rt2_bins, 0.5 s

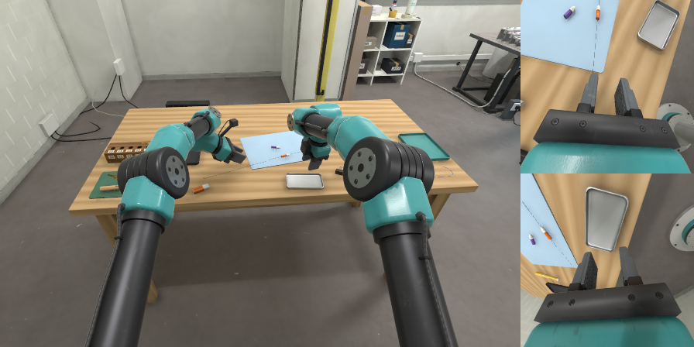R 837 -80 126, 16 10 -98, -88 -44 -19, 37. L 890 181 92, 37 -68 -64, -89 -45 -5, 29. Camera 55 9 711, 76 8 -64, 11 -99 0

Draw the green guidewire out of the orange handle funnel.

0 154 142 101 126 125 152 153 156 120 93 119 134 148 175
